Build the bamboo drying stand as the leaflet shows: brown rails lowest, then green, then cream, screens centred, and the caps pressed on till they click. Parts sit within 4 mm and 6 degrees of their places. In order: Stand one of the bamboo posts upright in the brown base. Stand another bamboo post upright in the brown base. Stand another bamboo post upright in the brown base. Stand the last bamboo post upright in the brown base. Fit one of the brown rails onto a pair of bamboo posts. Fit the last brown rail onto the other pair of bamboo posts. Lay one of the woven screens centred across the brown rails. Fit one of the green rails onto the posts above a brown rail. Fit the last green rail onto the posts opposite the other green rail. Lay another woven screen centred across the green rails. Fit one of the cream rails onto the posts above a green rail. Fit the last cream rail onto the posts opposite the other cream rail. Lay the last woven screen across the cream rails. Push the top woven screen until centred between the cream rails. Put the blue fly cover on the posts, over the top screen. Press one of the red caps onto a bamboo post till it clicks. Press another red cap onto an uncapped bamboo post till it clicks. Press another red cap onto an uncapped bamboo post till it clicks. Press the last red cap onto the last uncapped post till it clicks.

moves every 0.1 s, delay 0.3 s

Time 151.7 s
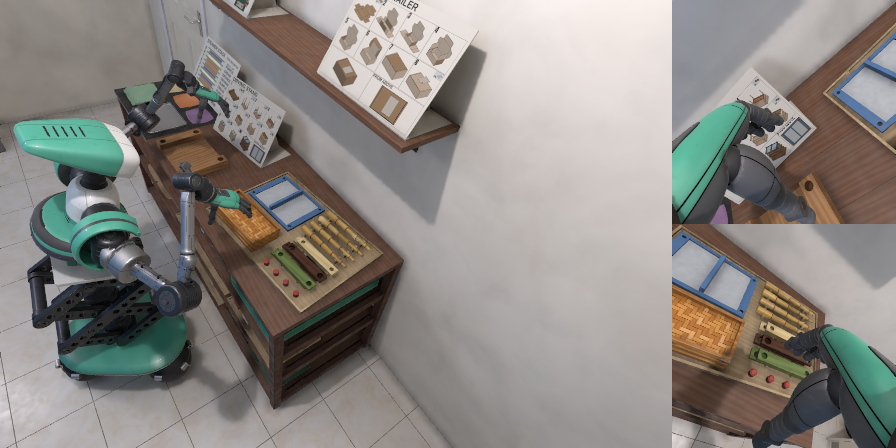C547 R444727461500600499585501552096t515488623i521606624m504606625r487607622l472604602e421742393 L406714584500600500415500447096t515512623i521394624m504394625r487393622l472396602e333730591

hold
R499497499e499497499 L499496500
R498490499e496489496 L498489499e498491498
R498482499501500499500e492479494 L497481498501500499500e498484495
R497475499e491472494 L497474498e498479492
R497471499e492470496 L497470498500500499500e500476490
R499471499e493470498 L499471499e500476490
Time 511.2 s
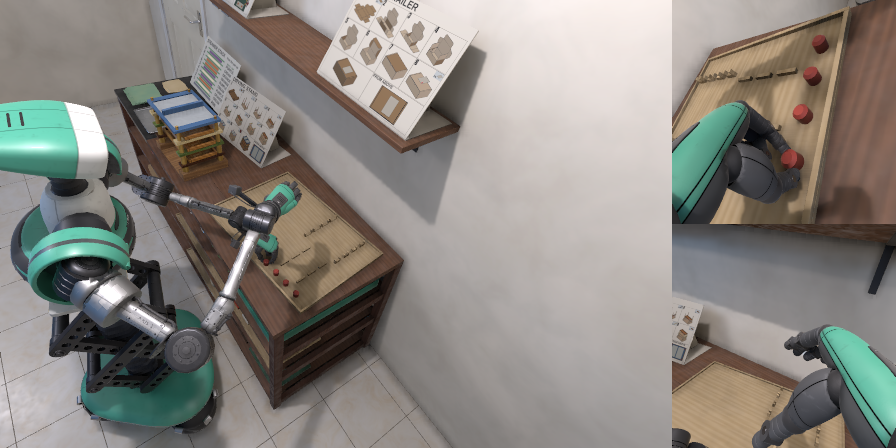C547 R482702459484577562563459566096t515488623i521606624m504606625r487607622l472604602e447710341 L474793470500600500401500514007t515470624i516440625m507456570r490460562l479460556e370748504

hold
hold
L501500499m500499497r500499499l500499498
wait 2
Lr499499499
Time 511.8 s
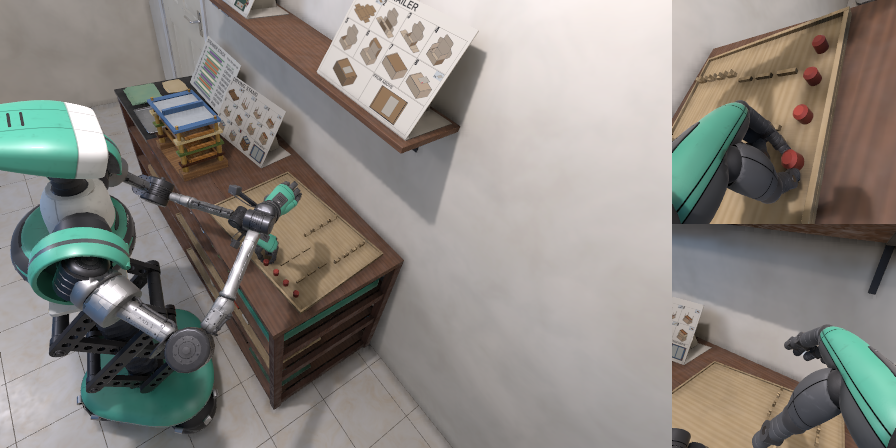C547 R482702459484577562563459566096t515488623i521606624m504606625r487607622l472604602e447710341 L474793470500600500401500514007t515470624i516441625m507456565r490459557l478459552e370748504

hold
L500496501
L500488500
L500475501
L500461501
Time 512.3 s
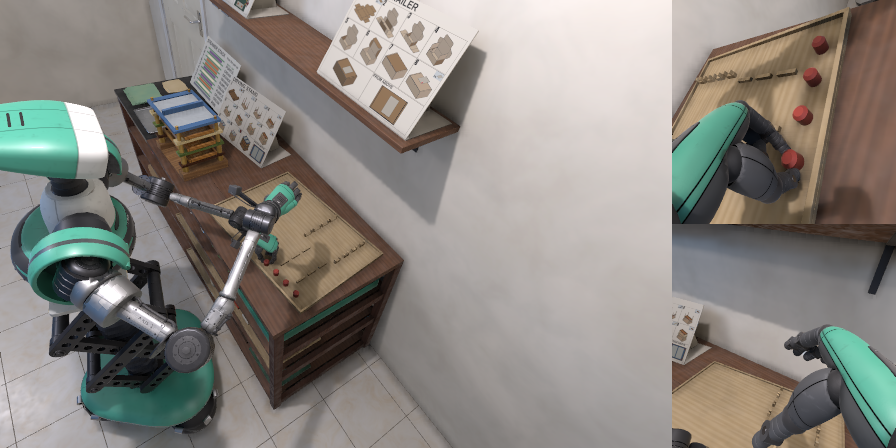C547 R482702459484577562563459566096t515488623i521606624m504606625r487607622l472604602e447710341 L474793470500600500401500514008t515470624i516440625m507455563r490458556l478458551e370748504

L501453507
L503451515500499500500t502490497i502509496r500499500
L504452523500498500500t502487497i502512496
L505452526500497500500t502485496i502514495
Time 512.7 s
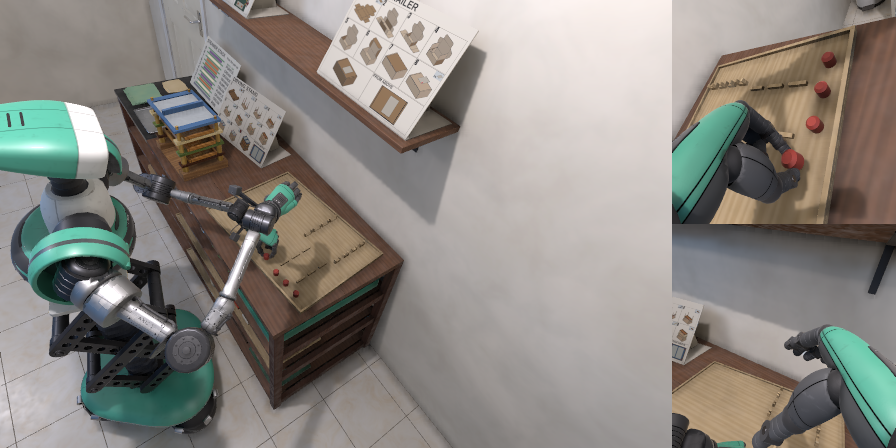C547 R482702459484577562563459566096t515488623i521606624m504606625r487607622l472604602e447710341 L474781470500600500401500514008t515470624i516440626m507455563r490458556l478458551e371746506

L505453527500497501500t502488496i502511496
L505453527500497501500t501492498i501509497r500500499
L505454528500497500500
L505454528500497500500
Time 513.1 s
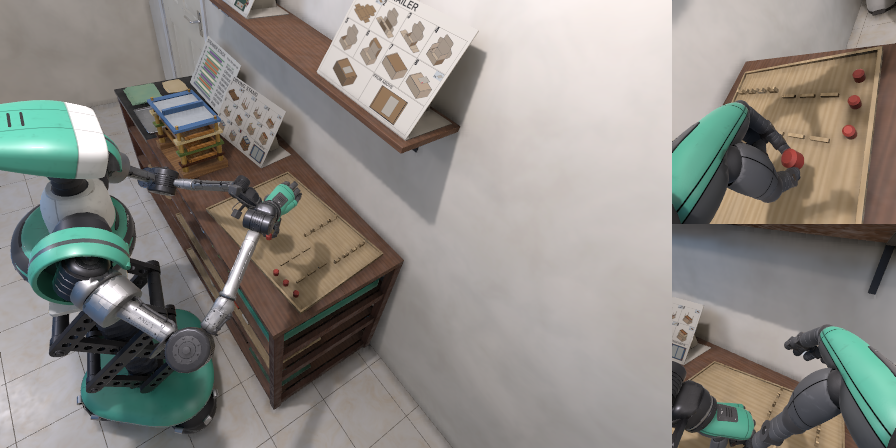C547 R482702459484577562563459566096t515488623i521606624m504606625r487607622l472604602e447710341 L476762479501600500401501511007t515469624i516440625m507455563r490457556l478458551e375741511

L505455530500497500500
L506457532500496500500
L506461536500496501500
L507464540500495501500
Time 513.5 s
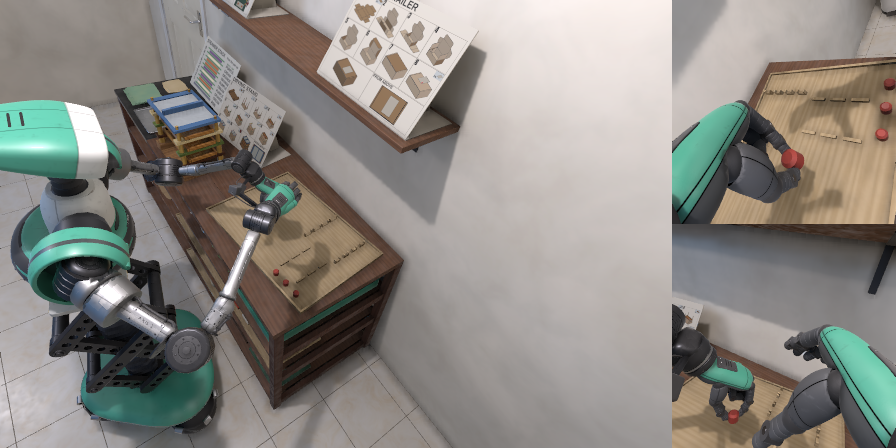C547 R482702459484577562563459566096t515488623i521606624m504606625r487607622l472604602e447710341 L477743491500600499400500506007t516470624i516440625m507455563r490457556l478458551e379733515

L508469544500495500500
L509475547500494499500
L509481549500494500500t501490497
L509485551500494500500t501488496i502512496
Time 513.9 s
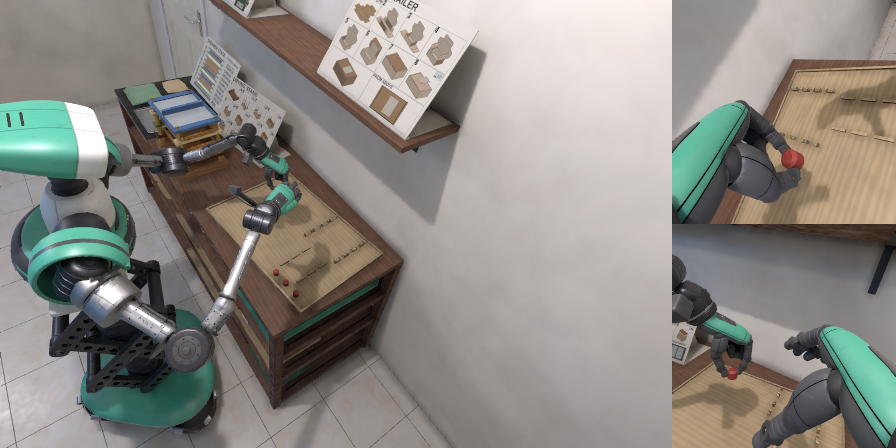C547 R482702459484577562563459566096t515488623i521606624m504606625r487607622l472604602e447710341 L480727506499600499400499500007t516470624i516440625m507455563r490457556l478458551e384724519

L509491552500494500500t501485495i502514495
L509496552500493499500t502484495i503516494
L508498546500494499500t502482494i503518493
L506499535501496499500t502480493i504520492
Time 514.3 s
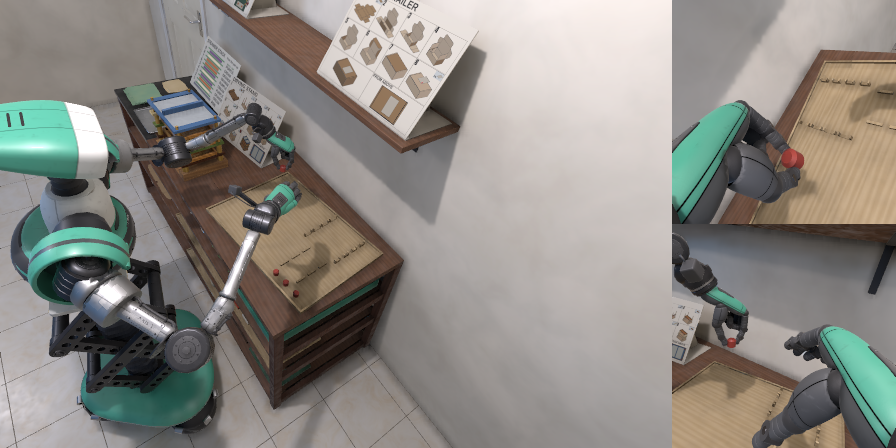C547 R482702459484577562563459566096t515488623i521606624m504606625r487607622l472604602e447710341 L483720527499600498400499492007t516469624i516440625m507455563r490457556l478458551e386716523

L504499521501497499500
L502500508t502480493i503521492
Lt503483495i501518493
Lt503490497i501511496
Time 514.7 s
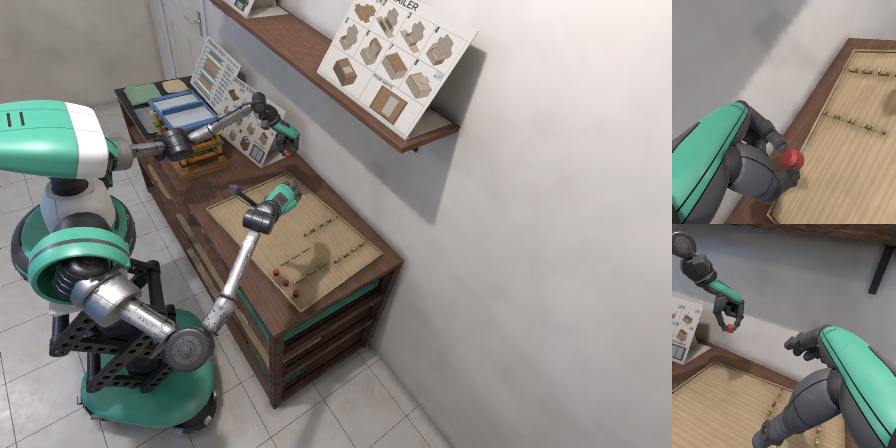C547 R482702459484577562563459566096t515488623i521606624m504606625r487607622l472604602e447710341 L485719544500600498401499485006t515468623i517440625m507455563r490457556l478458551e388709524

Lt502492498i501509497
B500503502
B499511509
B497523518
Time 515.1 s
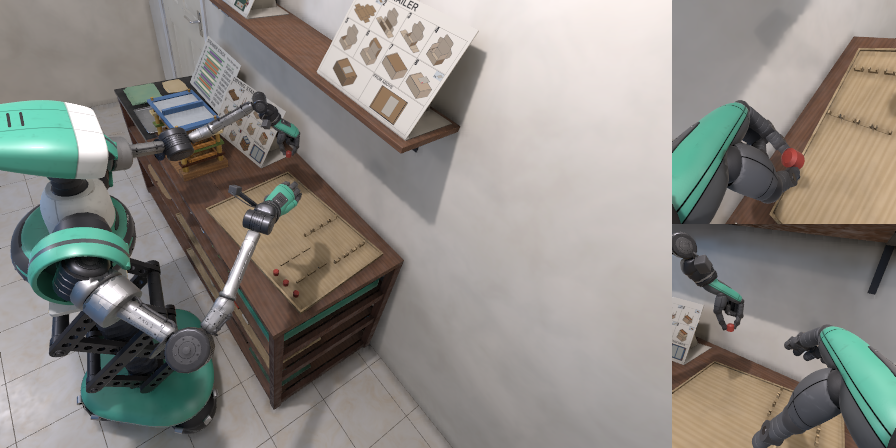C547 R482702459484577562563459566096t515488623i521606624m504606625r487607622l472604602e447710341 L485719545500600498401500484006t516469623i516440625m507455563r490457556l478458551e388708524

B495534528
B494544535
B493550540
B493553542
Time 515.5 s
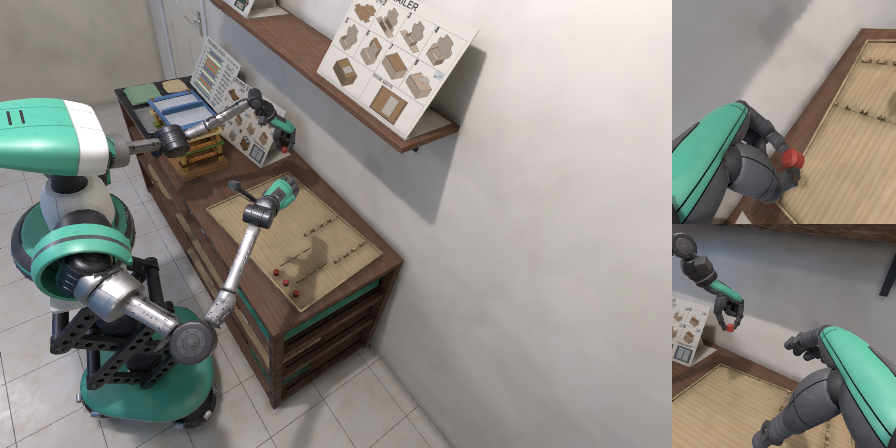C547 R478702468482576562560459568096t515488623i521606624m504606625r487607622l472604602e447710347 L479719553500600499402500481007t516469624i516440625m507455563r490457556l478458551e383708529

B493552543
B493548539
B494541534
B496532526
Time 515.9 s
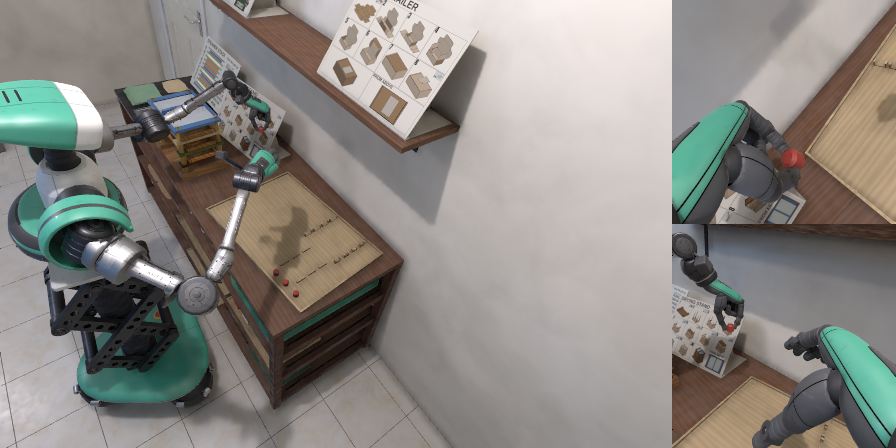C547 R459702501475577559552459575096t515488623i521606624m504606625r487607622l472604602e443710374 L450719586500600498405500469007t516469624i516440625m507455563r490457556l478458551e360708548

B498521517
B499510508
B501511509
B503522517
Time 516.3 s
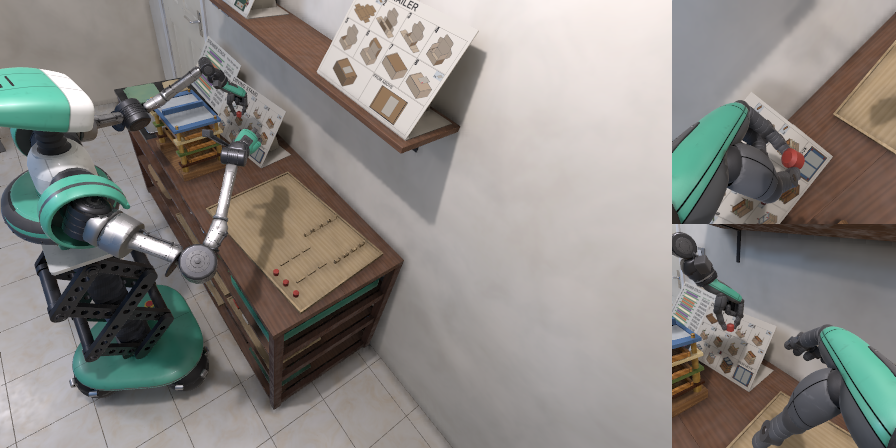C547 R442702523470577556545459580096t515488623i521606624m504606625r487607622l472604602e438710398 L426719607501600498408500461007t516469624i516440625m507455563r490457556l478458551e338708563

B504537528
B505548537
B505555543
B505558545
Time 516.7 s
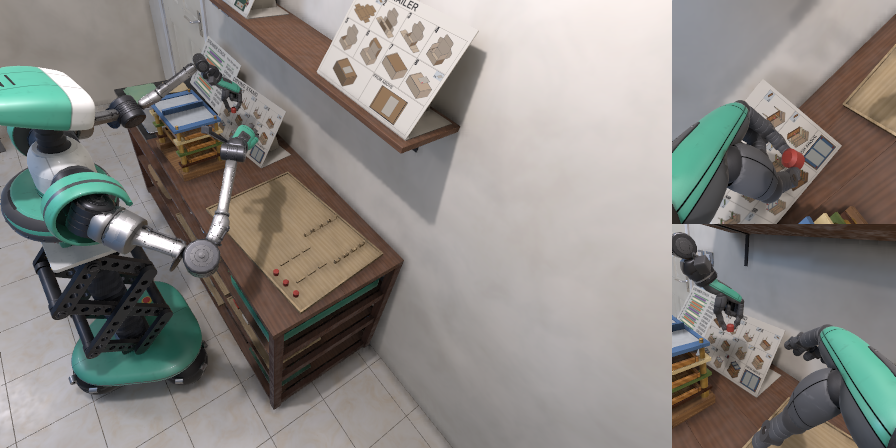C547 R440702528468576556543459580096t515488623i521606624m504606625r487607622l472604602e436710407 L421718611500600499409500459007t516469624i516440625m507455563r490457556l478458551e331708568

B505556543
B505550539
B504540532
B503528522
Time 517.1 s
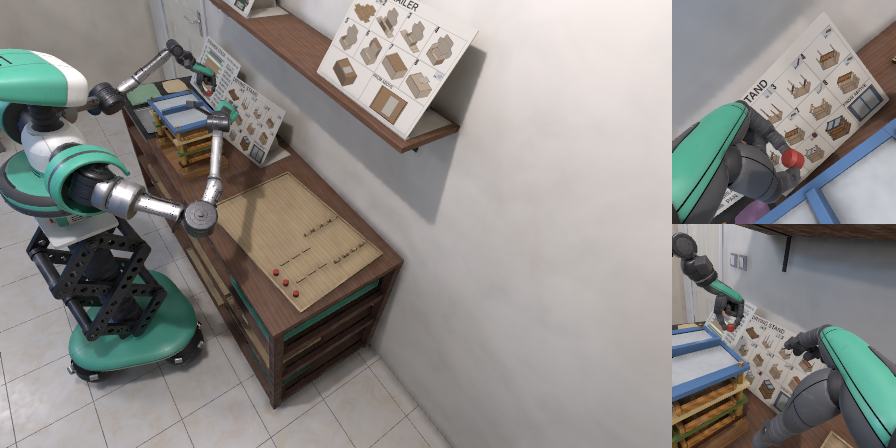C547 R413702565461577551532460586096t515488623i521606624m504606625r487607622l472604602e429710438 L384720645501600498415500447007t516469624i516440625m507455563r490457556l478458551e306708586

B502514511
hold
hold
hold
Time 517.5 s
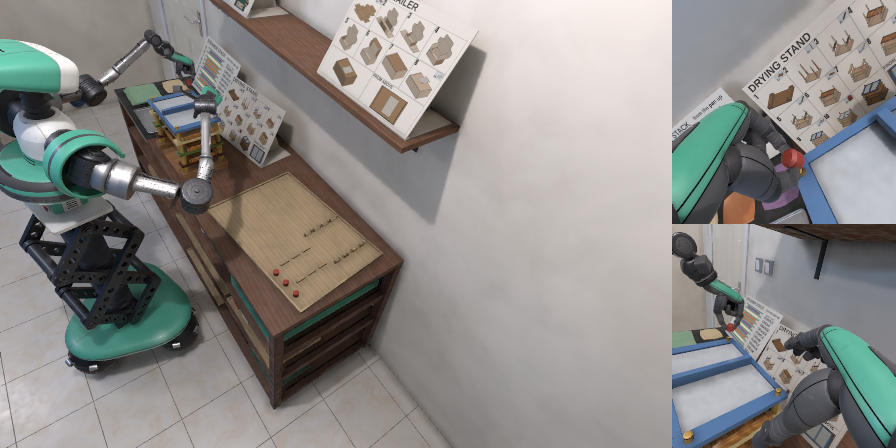C547 R397702584458577547525460588096t515488623i521606624m504606625r487607622l472604602e421710461 L361719661502600498420500441007t516469624i516440625m507455563r490457556l478458551e284708597

hold
hold
hold
hold
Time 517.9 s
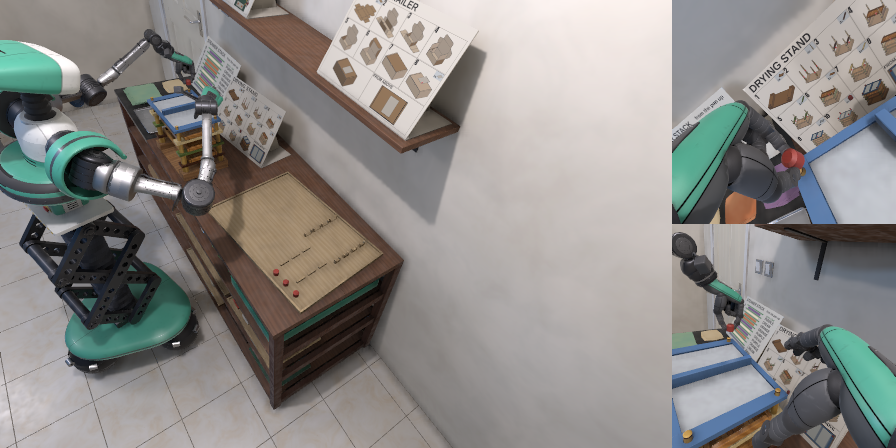C547 R397702583457577548525459588096t515488623i521606624m504606625r487607622l472604602e421710463 L361719661501600499420500440007t516469624i516440625m507455563r490457556l478458551e283708598

hold
L499505502503500500500
L497512506505500500500
L496517506504500499500
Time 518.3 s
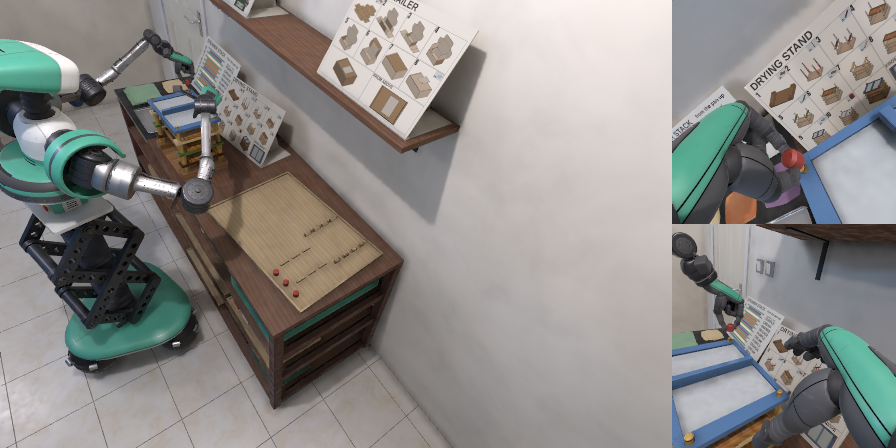C547 R396702584457577548525459588096t515488623i521606624m504606625r487607622l472604602e421710463 L360719661501600498420500440007t516469624i516440625m507455563r490457556l478458551e283708598

L498516504502500499500
L499509502
L500503500t500491498
hold
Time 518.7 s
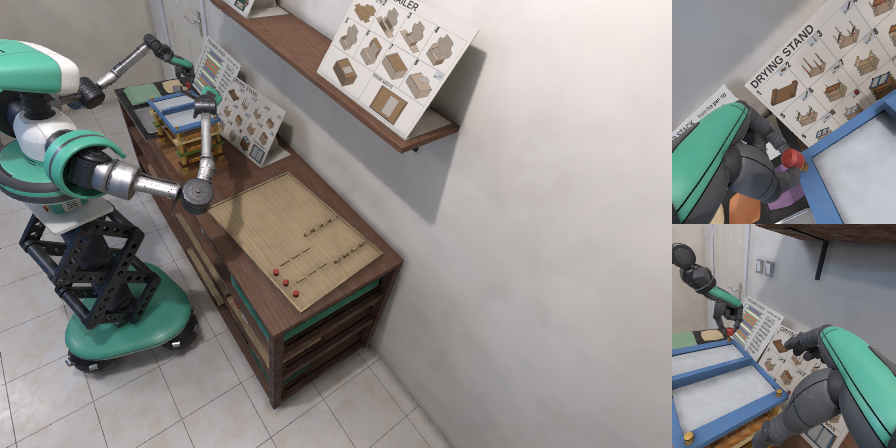C547 R396702584457577548525459588096t515488623i521606624m504606625r487607622l472604602e421710463 L359723663501600503420503440007t516469624i516440625m507455563r490457556l478458551e281711598

hold
L500499500
hold
L500499500
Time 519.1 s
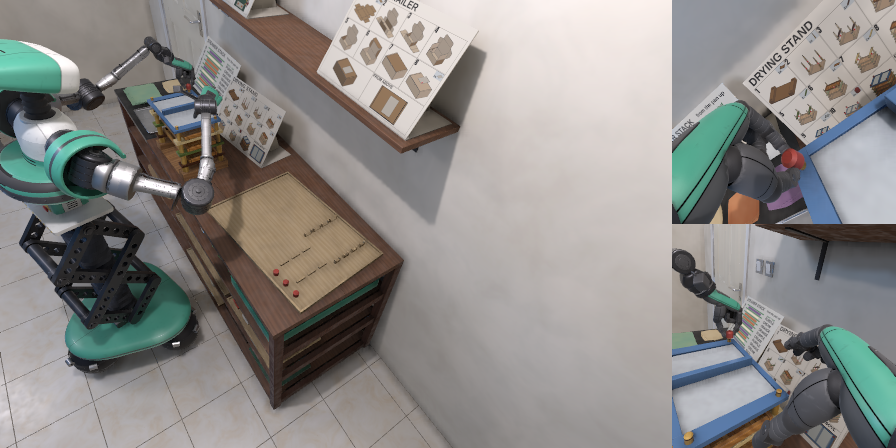C547 R396702584457577548525459588096t515488623i521606624m504606625r487607622l472604602e421710463 L359726663502600504420504440007t515469624i516440625m507455563r490457556l478458551e280713597

L499499500
hold
L499499500
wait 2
L500502501500499501500
L500504502
L500506501
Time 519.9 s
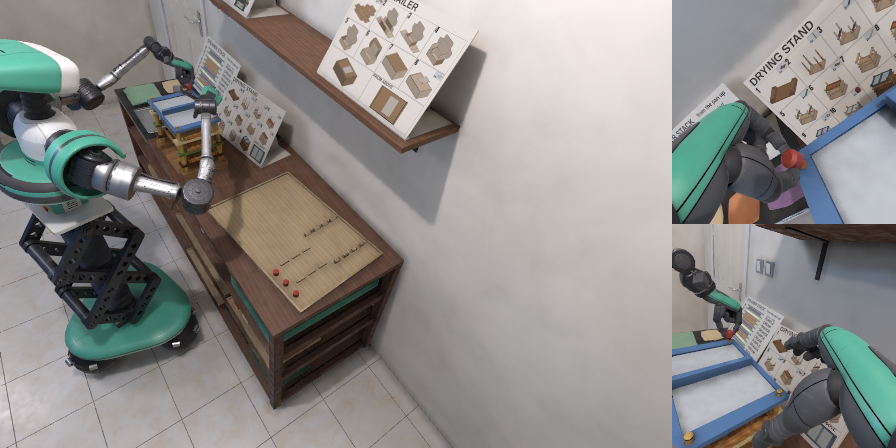C547 R396702584457577548525459588096t515488623i521606624m504606625r487607622l472604602e421710463 L359726664502600504420504440007t515469624i516440625m507455563r490457556l478458551e280713597

L499506501
L499504500
hold
hold
